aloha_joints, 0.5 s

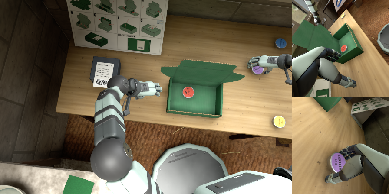R joints 113 41 -14 76 -41 -26 -73, 496 -403 12, 0 0 -100, 64 77 0, 71, tips 13 -2 105, 18 82 105, 3 81 105, -11 82 102. L joints 132 17 6 92 -28 -44 -84, 500 150 153, 0 0 -100, 9 100 0, 76, tips 12 5 104, 18 -84 106, 3 -84 105, -11 -84 102. Torso joints 681. Base. Camera 306 230 1040, 21 -8 -97, -31 -95 1
[2.297, 0.303, 0.109, 1.608, -0.484, -0.773, -1.471, 0.94, 0.012, 0.005, 0.104, 0.018, -0.084, 0.106, 0.003, -0.084, 0.105, -0.011, -0.084, 0.102, 1.966, 0.721, -0.246, 1.328, -0.719, -0.459, -1.276, 0.88, 0.013, -0.002, 0.105, 0.018, 0.082, 0.105, 0.003, 0.081, 0.105, -0.011, 0.082, 0.102, 0.681, 0.000, 0.000, 0.000]

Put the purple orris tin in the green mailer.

[2.296, 0.303, 0.109, 1.607, -0.484, -0.773, -1.470, 0.94, 0.012, 0.005, 0.104, 0.018, -0.084, 0.105, 0.003, -0.083, 0.105, -0.010, -0.084, 0.102, 1.964, 0.722, -0.245, 1.324, -0.719, -0.461, -1.274, 0.66, 0.013, 0.008, 0.104, 0.018, 0.073, 0.105, 0.004, 0.073, 0.105, -0.011, 0.073, 0.102, 0.681, 0.000, 0.000, 0.000]
